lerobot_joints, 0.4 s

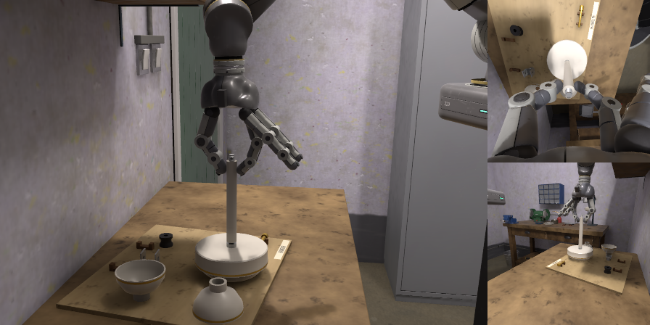R joints 14 44 20 90 -32 59 -159, 660 -1 241, -3 2 -100, -90 43 3, 18, tips 0 -22 176, 30 125 157, 0 19 178, -30 124 157. Torso joints 925. Camera 856 937 482, -22 -94 -24, -97 23 1
{"j1.pos": 14.3, "j2.pos": 43.7, "j3.pos": 19.6, "j4.pos": 89.9, "j5.pos": -32.1, "j6.pos": 59.4, "j7.pos": -159.4, "grip.pos": 12, "thumb_x.pos": 0.0, "thumb_y.pos": -22.3, "thumb_z.pos": 176.0, "index_x.pos": 30.3, "index_y.pos": 124.8, "index_z.pos": 156.8, "middle_x.pos": 0.0, "middle_y.pos": 19.4, "middle_z.pos": 178.3, "ring_x.pos": -30.3, "ring_y.pos": 124.5, "ring_z.pos": 157.1, "t1.pos": 925.1}

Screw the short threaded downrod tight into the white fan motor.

{"j1.pos": 12.9, "j2.pos": 43.1, "j3.pos": 17.4, "j4.pos": 90.3, "j5.pos": -29.5, "j6.pos": 58.6, "j7.pos": -149.1, "grip.pos": 0, "thumb_x.pos": 0.0, "thumb_y.pos": -6.9, "thumb_z.pos": 170.0, "index_x.pos": 30.3, "index_y.pos": 117.8, "index_z.pos": 162.8, "middle_x.pos": 0.0, "middle_y.pos": -3.1, "middle_z.pos": 168.4, "ring_x.pos": -30.3, "ring_y.pos": 117.5, "ring_z.pos": 163.1, "t1.pos": 925.1}
